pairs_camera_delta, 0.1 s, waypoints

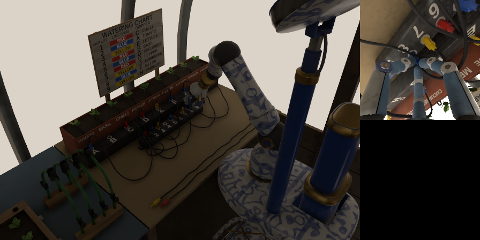R 43 -90 1669, -45 52 73, -76 -65 -1, 8, tips 0 -18 146, 8 2 144, -10 2 145. Base. Camera 1037, -1 -79 -62

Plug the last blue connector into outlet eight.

position x=+1 y=+1 z=+0 rotation rx=+0.1 ry=-0.2 rz=+0.3 grip=+43 thumb thumb_x=+0 thumb_y=-12 thumb_z=+0 index index_x=+25 index_y=+18 index_z=+2 middle middle_x=-22 middle_y=+19 middle_z=+0 | base forward=+0 left=+0 turn_left=+0.0
